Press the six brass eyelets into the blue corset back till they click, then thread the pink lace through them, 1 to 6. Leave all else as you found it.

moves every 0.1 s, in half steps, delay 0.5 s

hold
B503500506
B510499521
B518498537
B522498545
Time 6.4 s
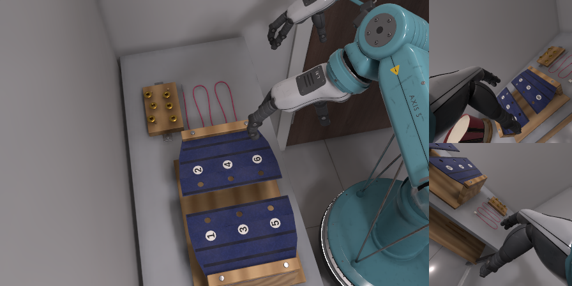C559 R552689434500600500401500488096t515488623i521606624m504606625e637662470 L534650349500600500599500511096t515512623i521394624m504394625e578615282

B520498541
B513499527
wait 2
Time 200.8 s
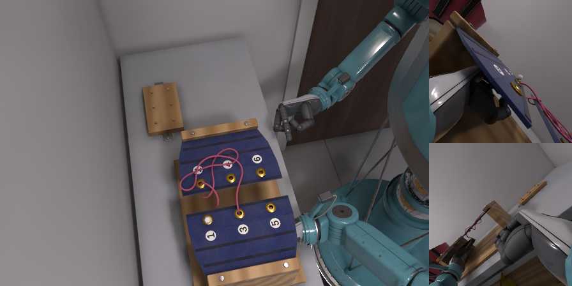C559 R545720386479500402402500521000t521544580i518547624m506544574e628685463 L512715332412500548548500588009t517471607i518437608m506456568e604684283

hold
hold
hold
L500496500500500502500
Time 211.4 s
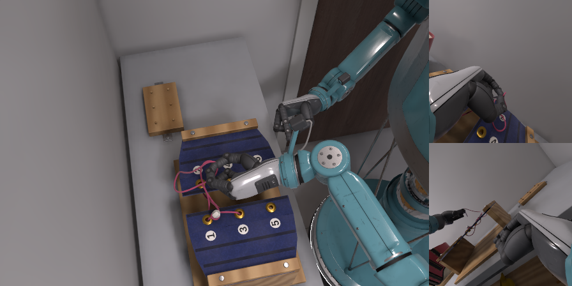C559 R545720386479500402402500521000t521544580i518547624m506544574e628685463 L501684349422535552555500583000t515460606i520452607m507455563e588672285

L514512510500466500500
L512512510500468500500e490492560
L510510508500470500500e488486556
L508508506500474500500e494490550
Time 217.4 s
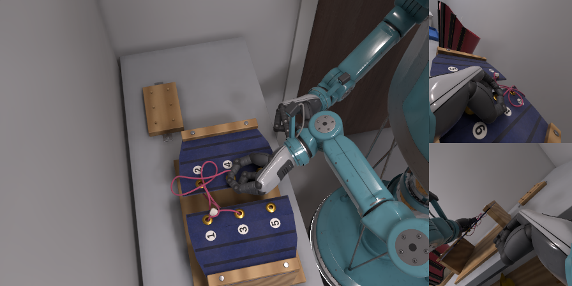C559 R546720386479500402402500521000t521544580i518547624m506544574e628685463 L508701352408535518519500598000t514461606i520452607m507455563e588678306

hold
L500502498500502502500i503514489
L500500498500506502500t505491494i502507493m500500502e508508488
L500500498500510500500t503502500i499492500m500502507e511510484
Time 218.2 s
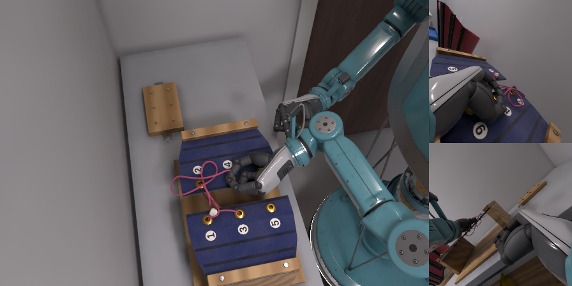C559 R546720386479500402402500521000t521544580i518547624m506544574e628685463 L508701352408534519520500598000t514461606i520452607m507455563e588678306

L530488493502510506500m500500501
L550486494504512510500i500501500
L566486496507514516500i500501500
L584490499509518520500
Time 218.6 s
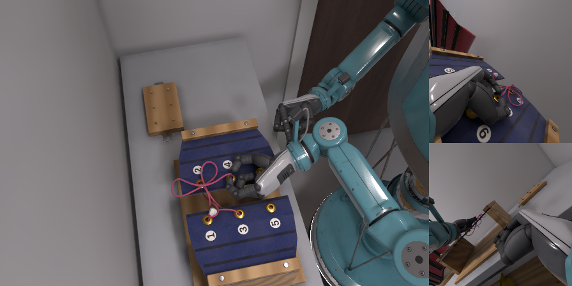C559 R545720386479500402402500521000t521544580i518547624m506544574e628685463 L508701352410535526528500596012t517472606i518434608m506456573e591681301

L594494503511520524500e548512444
L598498505513522526500e548508448
L594502505515522527500e546508454
L576524507513520526500e541508471
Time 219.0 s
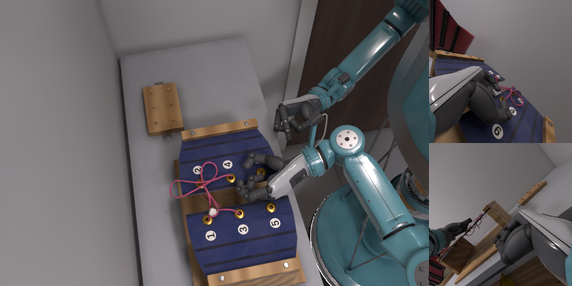C559 R545720386479500402402500521000t521544580i518547624m506544574e628685463 L518698351410528535536499593014t517474606i517432608m506456574e598684294

L550548510513518522500e528510491
L516572513511514518500e512512514
L492582514508512514500e501514532
L484574513506508510500e497510536
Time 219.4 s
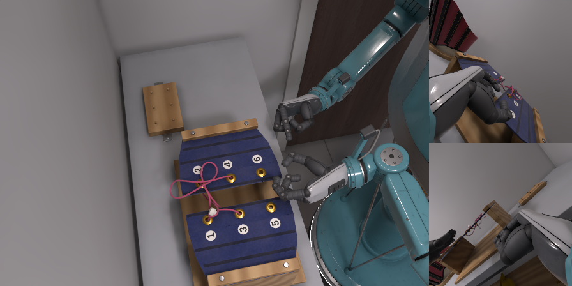C559 R545720386479500402402500521000t521544580i518547624m506544574e628685463 L535696352413511548548499588014t517474606i517432608m506457574e606686285

L488556508504506506500e497508532
L494532504
hold
hold
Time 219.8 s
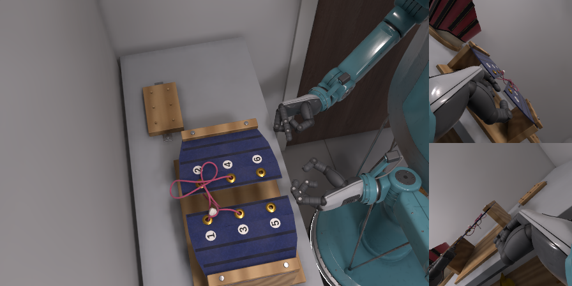C559 R545720386479500402402500521000t521544580i518547624m506544574e628685463 L543709355419493559559500581014t517474606i517432608m506457574e612689285

hold
L472494497498500498500
L442490496496500494500
L416486493496500492500e458480499
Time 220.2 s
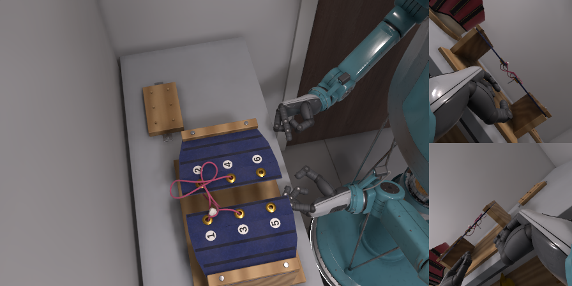C559 R545720386479500402402500521000t521544580i518547624m506544574e628685463 L542716356421489561561500579014t517474606i517432608m506457574e611690289

L406484489496500494500e452476502
L403486485e454476510
L411488485502500502500e459480517
L431488486506500506500
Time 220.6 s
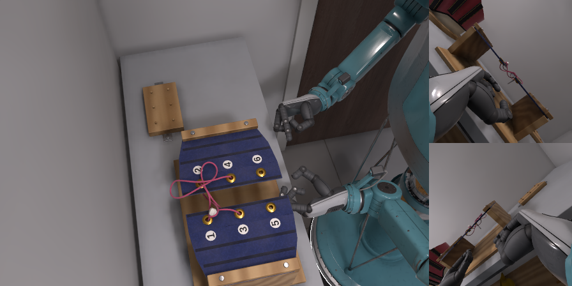C559 R546720386479500402402500521000t521544580i518547624m506544574e628685463 L536715356421492561561500579014t517474606i517432608m506457574e609689289

L452486490506500510500
L470486493506498510500
L480486497506500508500
L486488498506500506500
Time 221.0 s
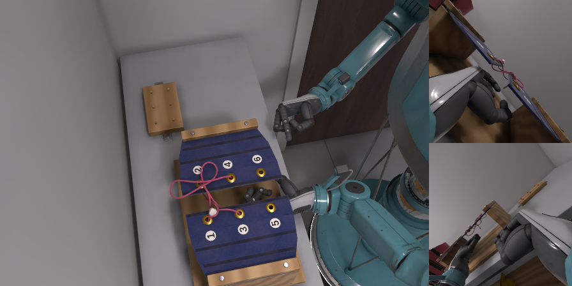C559 R545720386479500402402500521000t521544580i518547624m506544574e628685463 L517713354421493561561500579014t517474606i517432608m506457574e599684291

L490492498
hold
hold
L500500500
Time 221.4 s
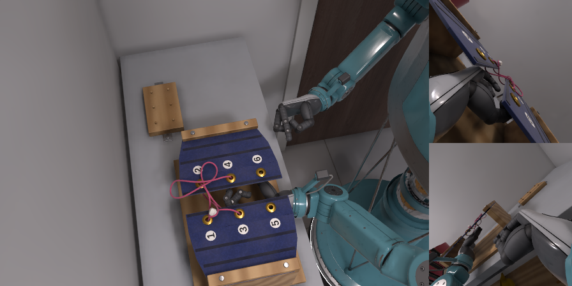C559 R545720386479500402402500521000t521544580i518547624m506544574e628685463 L509710352422485561561500579014t517474606i517432608m506457574e596683294

hold
hold
L500500500500500502500
hold
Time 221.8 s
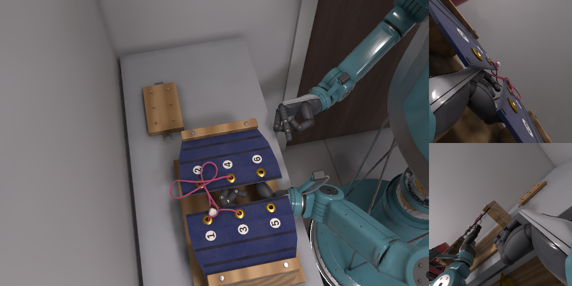C559 R545720386479500402402500521000t521544580i518547624m506544574e628685463 L508708352422483560561500579014t517474606i517432608m506457574e595683295

hold
Lt500496500i500504500
Lt500495500i500505500
hold
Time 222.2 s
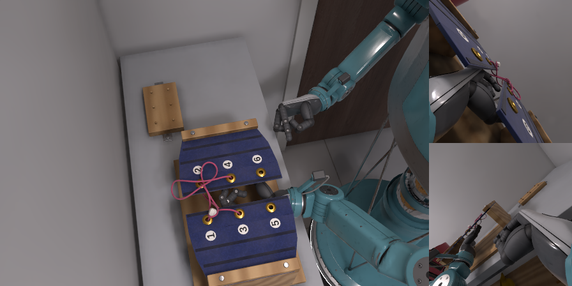C559 R545720386479500402402500521000t521544580i518547624m506544574e628685463 L508708352422483560561500579014t517474606i517432608m506457574e595683295

Li500505500
Li501505500
Lt500498500i501505500
Lt500497500i501505500
Lt500497500i500505500
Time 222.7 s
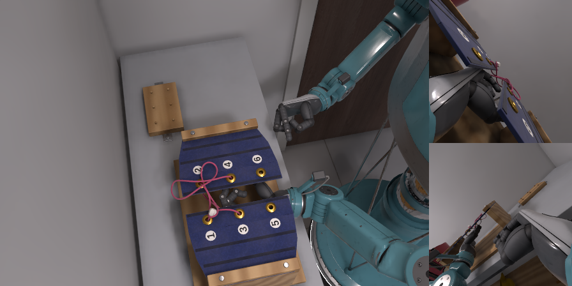C559 R545720386479500402402500521000t521544580i518547624m506544574e628685463 L508708352422483560561500579009t517470606i518436608m506457574e595683295

Lt500497500i500505500
Lt500497500i500505500
Lt500497500
Lt500497500i500503499
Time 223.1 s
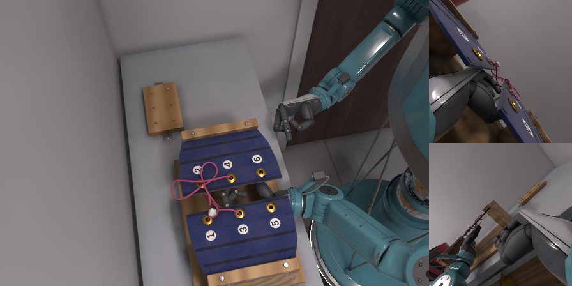C559 R545720386479500402402500521000t521544580i518547624m506544574e628685463 L508708352422483560561500579004t517468606i519441608m506457574e595683295

L500500500500500498500t500497500
L500504500498500496500t500496500
L502510500496500494500t501497498i501504498
L502514500494500490500t501491494i502510493m500500497
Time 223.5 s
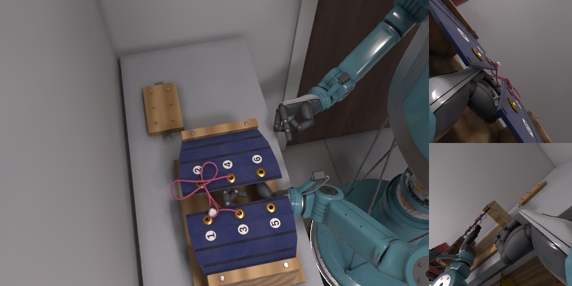C559 R545720386479500402402500521000t521544580i518547624m506544574e628685463 L508708352422483560561500579000t517464606i519447608m506457574e595683295

L502516500492500488500t502486490i503515489
L502516500492500488500t502485490i503515489m500500497
L502514500492500490500t502484490i503516488m500500497
L500512500492500492500m500500497
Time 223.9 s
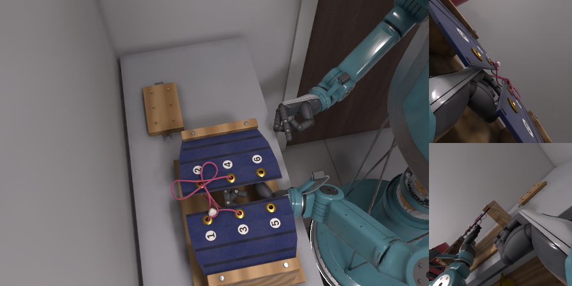C559 R545720386479500402402500521000t521544580i518547624m506544574e628685463 L508709352422485560561500579000t517462607i519447608m506457574e596683295

L500510500494500492500m500500497
L500506500m500500497
hold
Lm500500497
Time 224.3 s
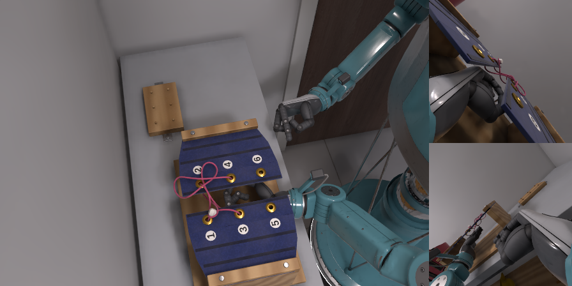C559 R545720386479500402402500521000t521544580i518547624m506544574e628685463 L508712352421493561561499579000t518461606i520448608m506457571e596683294

hold
Lt502486491i503515489m500500498
Lt501493497i501507496m500499500
Lt500501500i499500500m500500502
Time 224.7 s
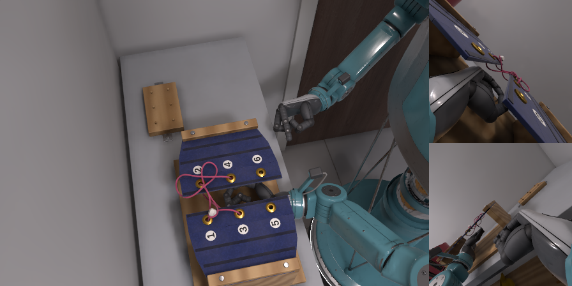C559 R545720386479500402402500521000t521544580i518547624m506544574e628685463 L508714352421499561561500579000t518461606i519448608m506456567e597683293

Li500499500m500500502
Lt500502500i500498500
Lt500503500i500497500
Lt500506501i499493500m500500502
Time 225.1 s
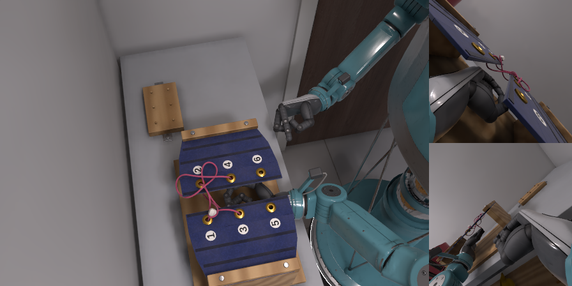C559 R545720386479500402402500521000t521544580i518547624m506544574e628685463 L508714352421499561561500579000t518461606i519448608m506456564e597683293

Lt500510500i499488499
Li499489499m500500502
Lt500504500m500500506
Lt500501500
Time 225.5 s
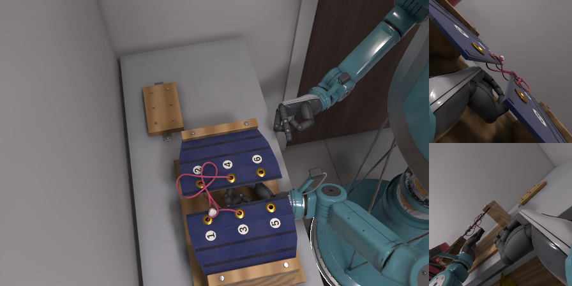C559 R545720386479500402402500521000t521544580i518547624m506544574e628685463 L508714352421499561561500579000t517463606i519447609m506456566e597683293

hold
Lm500500502
hold
hold
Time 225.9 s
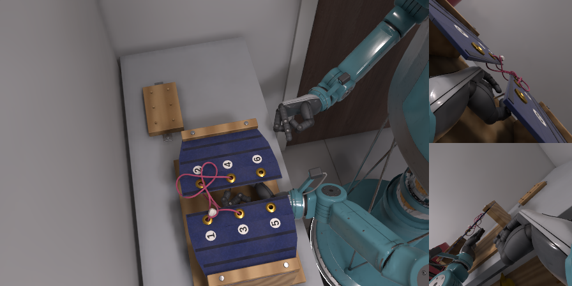C559 R545720386479500402402500521000t521544580i518547624m506544574e628685463 L508714352421499561561500579010t517472607i518436608m506456568e597683293

L500496500502500504500
L500490500506500508500
L500486502508500510500e492498506
L500486502508500510500
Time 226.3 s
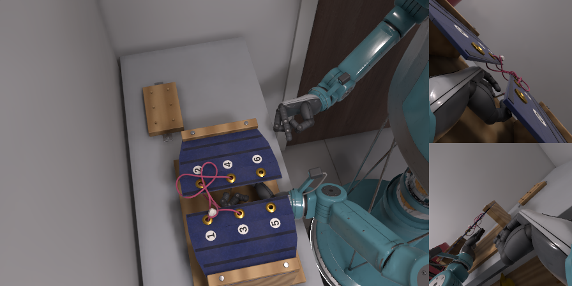C559 R545720386479500402402500521000t521544580i518547624m506544574e628685463 L508714352421499561561500579012t518472607i518433608m506457574e597683293

L500488500506500510500
L500492500504500508500
hold
L500498500
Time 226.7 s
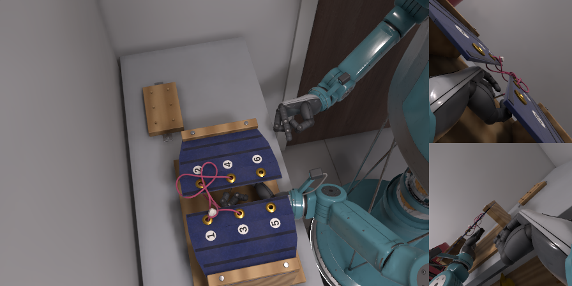C559 R545720386479500402402500521000t521544580i518547624m506544574e628685463 L508713352421495561561499579012t517472607i518433608m506457574e596683293

hold
hold
hold
Lt500495500i500505500
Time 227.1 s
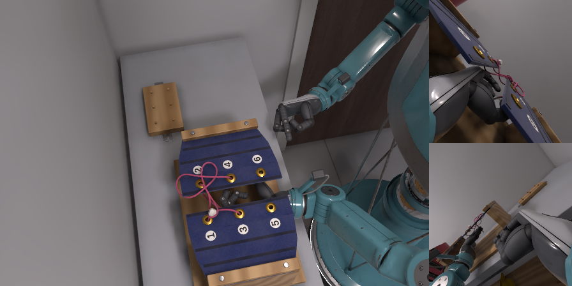C559 R545720386479500402402500521000t521544580i518547624m506544574e628685463 L508711352421488561561500579012t517472607i518433608m506457574e596683294

hold
Li500505500
Li500505500
Lt500499500i501505500
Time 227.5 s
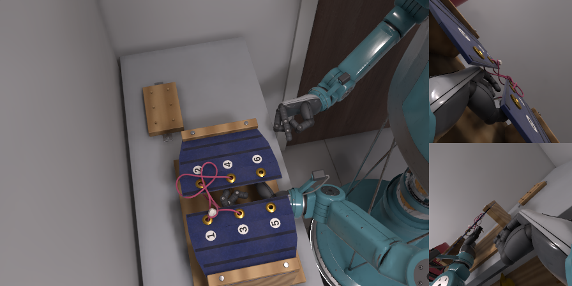C559 R545720386479500402402500521000t521544580i518547624m506544574e628685463 L508710352421488561561500579012t517472607i518433608m506457574e596683294

Lt500498500i501505500
Lt500497500i501505500
Lt500497500i500505500
Lt500497500i500505500
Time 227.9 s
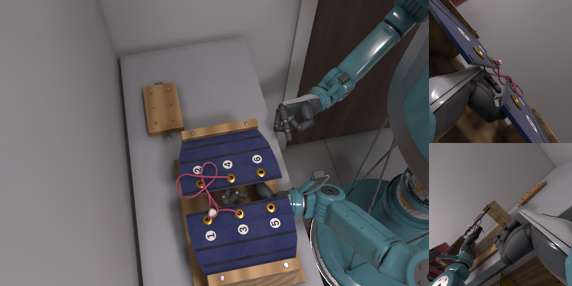C559 R545720386479500402402500521000t521544580i518547624m506544574e628685463 L508710352421488561561500579006t518468607i518438608m506457574e596683294

Lt500497500i500505500
Lt500497500i501505499
Lt500497499i501505498
Lt500495499
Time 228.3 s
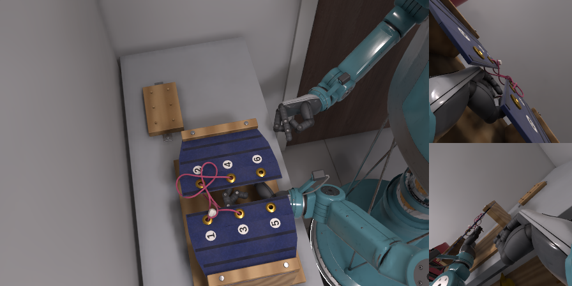C559 R545720386479500402402500521000t521544580i518547624m506544574e628685463 L508710352421488561561500579000t517465607i519444608m506457574e596683294

Lt500495499
Lt500494496i501506496m500500499
Lt501488492i502512491m500500497
Lt502483488i504516487
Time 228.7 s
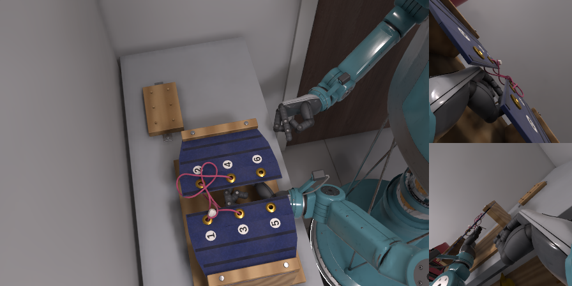C559 R545720386479500402402500521000t521544580i518547624m506544574e628685463 L508710352421488561561500579000t518463607i519449608m506457574e596683294

Lt502483489m500500497
L506500502m500500497
L520502505498500496500m500500497
L538506507496500494500m500500497
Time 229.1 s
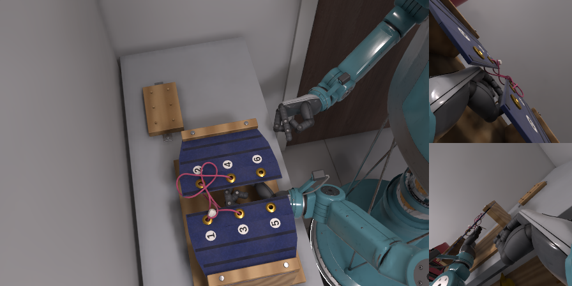C559 R545720386479500402402500521000t521544580i518547624m506544574e628685463 L508710352421488561561500579000t518462607i519449609m506457574e596683294

L552510508494500490500m500500497
L572510505494500492500m500500497e531510471
L592508497496498494500m500500497e541512465
L606506486500498500500m500500497e551516462
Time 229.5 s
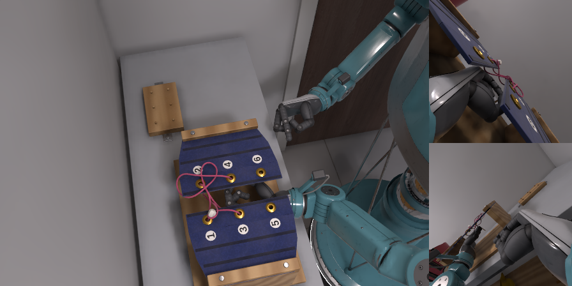C559 R545720386479500402402500521000t521544580i518547624m506544574e628685463 L509710352421488561561500579000t518461607i519450608m506456570e597683294

L607502474504496506500m500499498e557516462
L597484471506496510500m500499498e551508462
L577454475508498512500m500499499e539498461
L548424486508498514500e519492465
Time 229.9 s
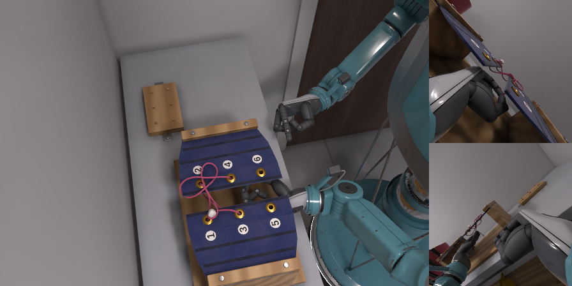C559 R545720386479500402402500521000t521544580i518547624m506544574e628685463 L519712353421495561561500579000t518461607i519450608m507456566e601685289

L514404498508498512500e497488474
L486396504506496510500e482486487
L470396505502492506500e474486497
L468410505500492502500e472490505
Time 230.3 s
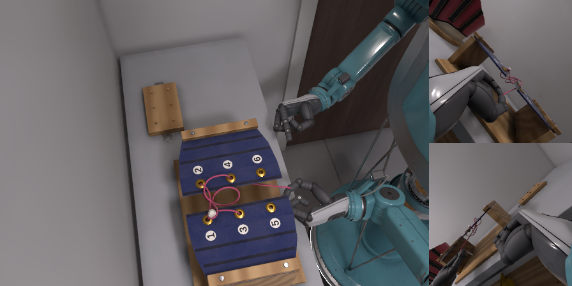C559 R545720386479500402402500521000t521544580i518547624m506544574e628685463 L543710348419492558559499581000t518461607i519450608m507455563e614687279

L472430503500492502500e476492507
L480454501
hold
hold
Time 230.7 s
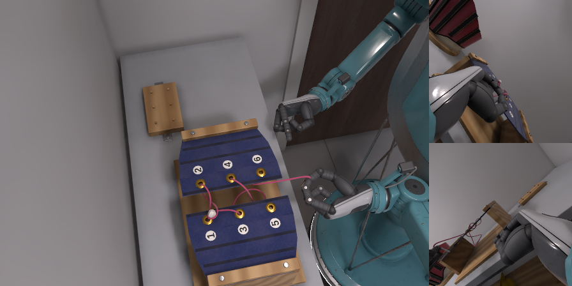C559 R545720386479500402402500521000t521544580i518547624m506544574e628685463 L545691347419483556557499582000t518461607i519450608m507455563e611685276

L500500500
hold
hold
hold
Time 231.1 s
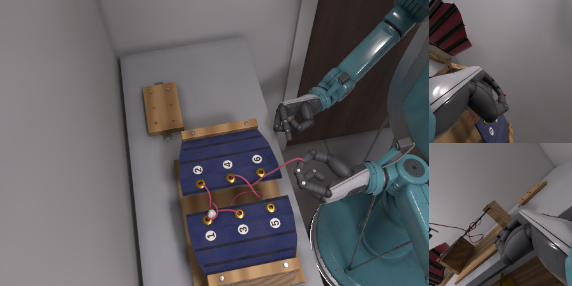C559 R545720386479500402402500521000t521544580i518547624m506544574e628685463 L540678348416483552553500585000t518461607i519450608m507455563e608683277

hold
hold
hold
hold
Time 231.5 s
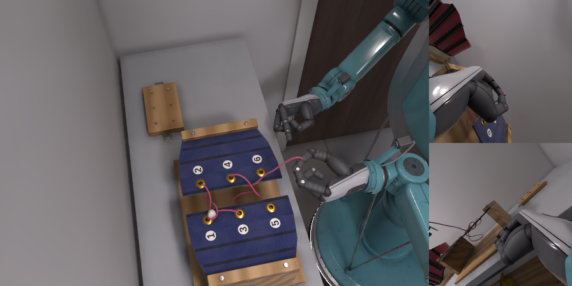C559 R545720386479500402402500521000t521544580i518547624m506544574e628685463 L539677348416483552553500585000t518461607i519450608m507455563e608683277

hold
hold
hold
hold
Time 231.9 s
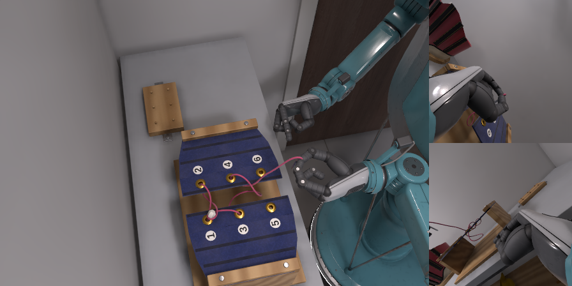C559 R545720386479500402402500521000t521544580i518547624m506544574e628685463 L539677348416483552553500585000t518461607i519450608m507455563e608683277

hold
hold
hold
hold
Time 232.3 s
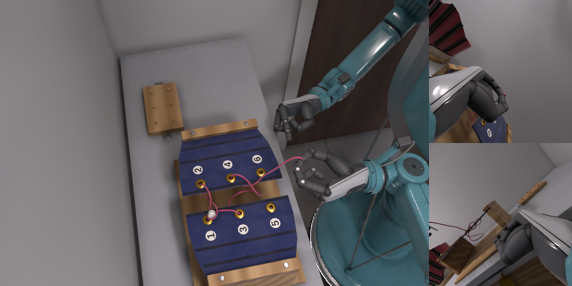C559 R545720386479500402402500521000t521544580i518547624m506544574e628685463 L539677348416483552553500585000t518461607i519450608m507455563e608683277

L496496502
L478474513502502502500
L457448526504504504500
L443432532504506506500e449480524
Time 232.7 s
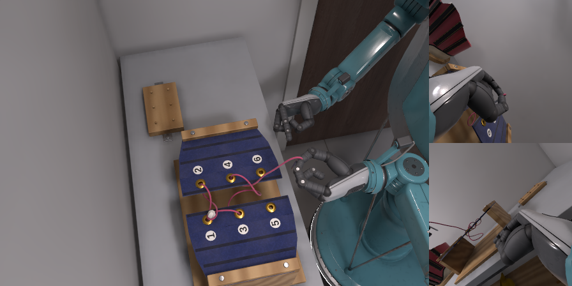C559 R545720386479500402402500521000t521544580i518547624m506544574e628685463 L539677348416483552553500585000t518461607i519450608m507455563e608683277

L441430534504508506500e445476524
L439428534504508506500e445474524
L439428534504508506500e449472528
L439426534504508506500e449468528
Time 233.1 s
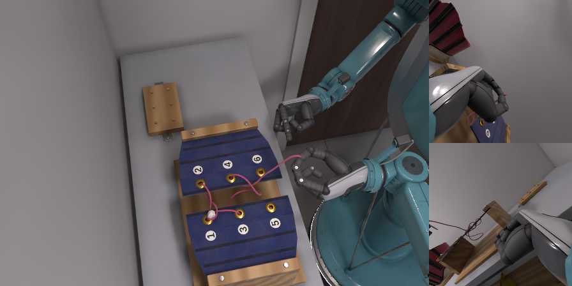C559 R546720386479500402402500521000t521544580i518547624m506544574e628685463 L537674349417481553554500584000t518461607i519450608m507455563e604683279

L441428532504508506500e451466530
L441428532504508506500e453464530
L439428534506508506500e455462534
L439428534506508506500e455460536
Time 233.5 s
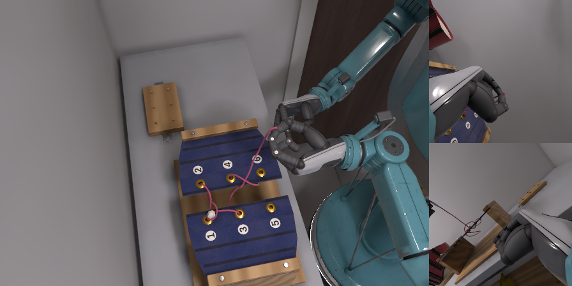C559 R545720386479500402402500521000t521544580i518547624m506544574e628685463 L524659357421476556558500582000t518461607i519450608m507455563e593677284

L439428534504508506500e457458536
L441428532504508506500e461456535
L441430532504506506500e465454537
L447438528504506504500e467450531
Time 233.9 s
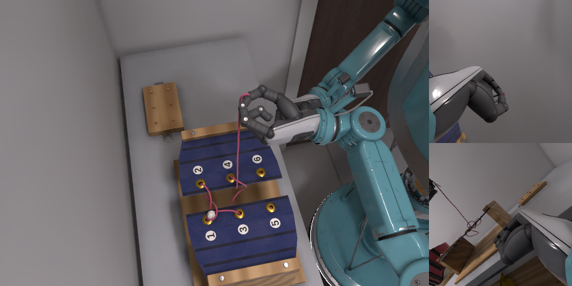C559 R545720386479500402402500521000t521544580i518547624m506544574e628685463 L512643364425470560562500578000t518461607i519450608m507455563e583670291

L457454524502506502500e467442519
L474500513496502496500e476450499
L490546504490498488500e492478492
L496580498483496483500e508514492
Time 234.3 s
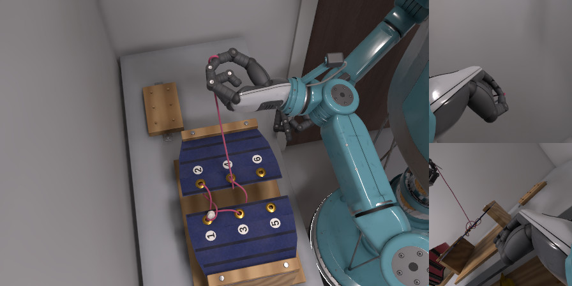C559 R545720386479500402402500521000t521544580i518547624m506544574e628685463 L499628371430465562567499574000t518461607i519450608m507455563e575661299

L496596500481496479500e514528498
L496604502479496477500e512526500
L496602500479496477500e510522500
L500602496479496475500e510520498
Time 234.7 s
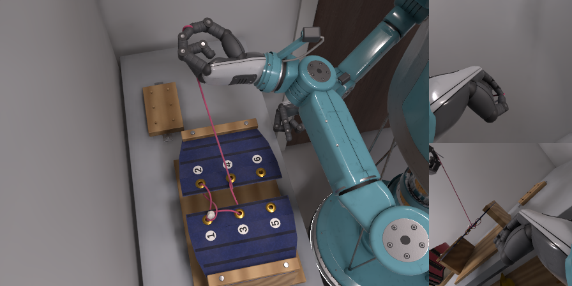C559 R545720386479500402402500521000t521544580i518547624m506544574e628685463 L492624376432466564569500573000t518461607i519450608m507455563e570652300

L508600490479496475500e512518494
L521594477479494475500e517524481
L535584467479494477500e529540471
L550568452483496479500e536542455
